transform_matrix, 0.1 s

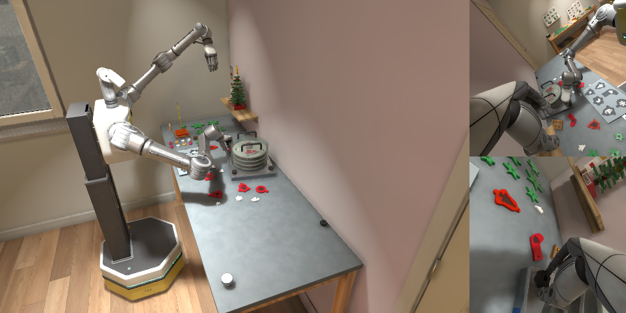R 687 -37 860, 30 -24 -92, 63 78 0, 13, tips 15 31 134, 16 72 135, 7 49 68, -11 47 60. L 688 305 1320, 1 0 -100, -4 100 0, 38, tips 14 -24 134, 25 -78 136, 7 -78 136, -11 -78 131. Base. Camera 184 -1619 1845, 27 81 -52, 94 -34 -3
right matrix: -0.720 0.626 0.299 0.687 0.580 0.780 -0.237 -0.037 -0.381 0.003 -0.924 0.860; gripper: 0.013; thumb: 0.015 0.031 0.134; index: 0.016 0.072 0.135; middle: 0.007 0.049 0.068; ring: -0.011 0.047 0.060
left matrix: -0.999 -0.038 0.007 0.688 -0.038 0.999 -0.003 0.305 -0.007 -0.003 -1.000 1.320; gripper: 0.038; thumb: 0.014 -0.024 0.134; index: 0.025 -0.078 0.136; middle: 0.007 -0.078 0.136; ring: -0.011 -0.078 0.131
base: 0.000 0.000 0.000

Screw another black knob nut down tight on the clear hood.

right matrix: -0.719 0.632 0.289 0.685 0.586 0.775 -0.238 -0.033 -0.374 -0.001 -0.927 0.861; gripper: 0.012; thumb: 0.015 0.031 0.133; index: 0.016 0.074 0.134; ring: -0.011 0.046 0.061
left matrix: -0.999 -0.038 0.008 0.687 -0.038 0.999 -0.005 0.306 -0.008 -0.005 -1.000 1.320; middle: 0.007 -0.077 0.135
base: 0.000 0.000 0.001
